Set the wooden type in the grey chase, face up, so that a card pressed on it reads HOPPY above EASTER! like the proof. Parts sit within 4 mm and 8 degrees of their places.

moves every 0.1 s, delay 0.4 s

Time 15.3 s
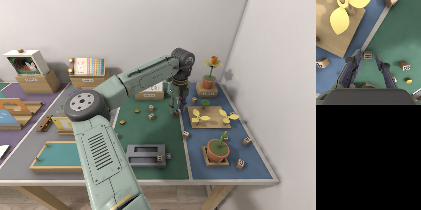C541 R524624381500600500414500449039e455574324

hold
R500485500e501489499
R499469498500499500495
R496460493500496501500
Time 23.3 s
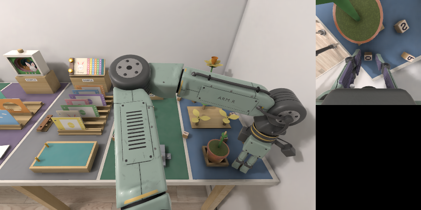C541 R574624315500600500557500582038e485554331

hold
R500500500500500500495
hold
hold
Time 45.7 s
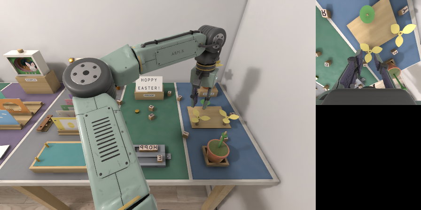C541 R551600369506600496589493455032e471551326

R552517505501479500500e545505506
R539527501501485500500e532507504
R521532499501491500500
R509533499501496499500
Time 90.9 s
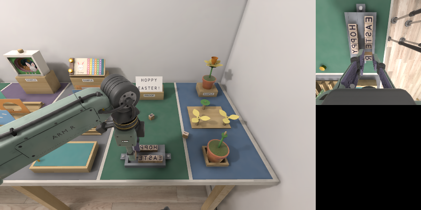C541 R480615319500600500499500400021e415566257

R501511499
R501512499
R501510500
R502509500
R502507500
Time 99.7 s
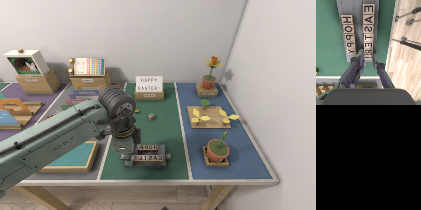C541 R477623319500600500499500400026e414572255

R502468503500500500540e504482505
R507457509500500500540e506476514
R510454513500500500540e507474518
R509458512500500500540e509476518
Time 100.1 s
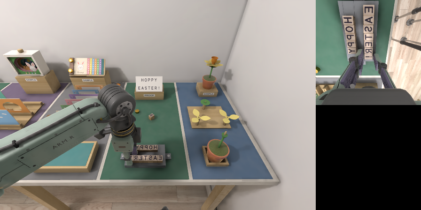C541 R477619319500600500499500400028e414569255

R506472508499500500540e506484512
R504487504499500500540
R501497501500500500533
hold
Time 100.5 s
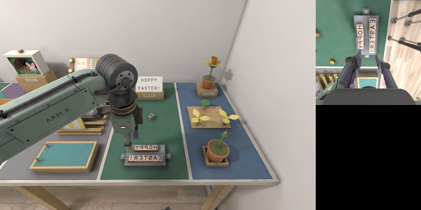C541 R480600323500600500499500400048e417559261

hold
hold
hold
hold
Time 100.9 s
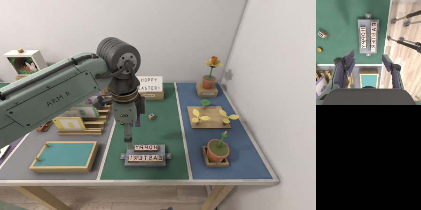C541 R481597324500600500499500400083e418557263

hold
hold
hold
hold
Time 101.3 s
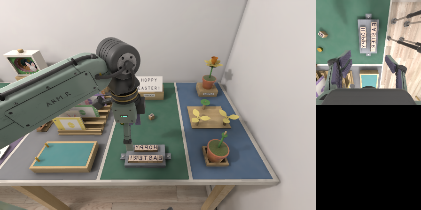C541 R481597324500600500499500400090e418557263

hold
hold
hold
hold
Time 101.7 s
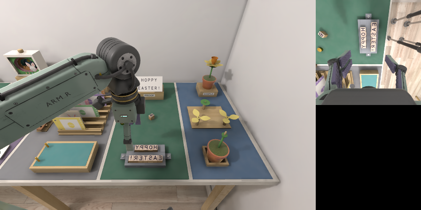C541 R481597324500600500499500400090e418557263

hold
hold
hold
hold
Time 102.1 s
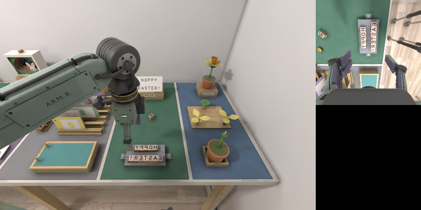C541 R481597324500600500499500400090e418557263

done
